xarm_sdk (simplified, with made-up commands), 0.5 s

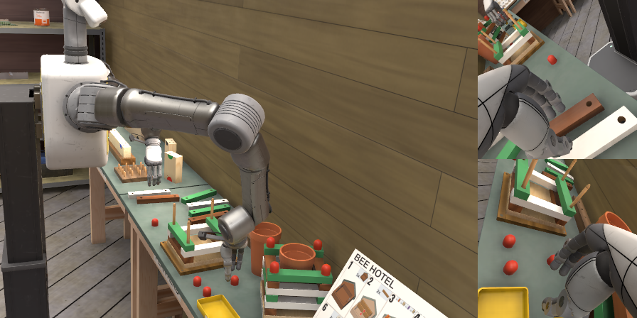R 443 -294 114, 0 0 -100, 42 91 0, 41, tips 14 22 134, 25 79 135, 7 79 135, -11 80 132. L 374 524 83, 1 -1 -100, 6 100 -1, 36, tips 14 -24 134, 25 -77 135, 6 -76 135, -11 -77 131. Camera -37 -1546 926, 34 88 -33, 94 -34 7
right.set_servo_cartesian([443.4, -293.8, 113.6, -179.8, 0.0, 155.4])
right.set_gripper_position(338)
right.move_thumb(13.9, 22.1, 134.1)
right.move_index(25.0, 79.5, 135.5)
right.move_middle(6.8, 79.4, 135.4)
right.move_ring(-11.4, 79.9, 131.7)
left.set_servo_cartesian([373.8, 523.6, 83.1, -179.5, 0.4, 176.7])
left.set_gripper_position(294)
left.move_thumb(14.2, -24.5, 134.4)
left.move_index(25.3, -76.7, 135.3)
left.move_middle(6.4, -76.5, 135.1)
left.move_ring(-11.4, -77.1, 131.3)

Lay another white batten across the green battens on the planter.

right.set_servo_cartesian([443.9, -293.5, 113.5, -179.8, -0.1, 155.4])
right.set_gripper_position(337)
right.move_thumb(14.2, 22.1, 134.1)
right.move_index(25.0, 79.4, 135.5)
right.move_middle(6.8, 79.6, 135.4)
left.set_servo_cartesian([368.4, 544.2, 49.2, -180.0, 0.0, 179.8])
left.set_gripper_position(295)
left.move_thumb(13.9, -24.3, 133.6)
left.move_middle(6.3, -76.1, 135.1)
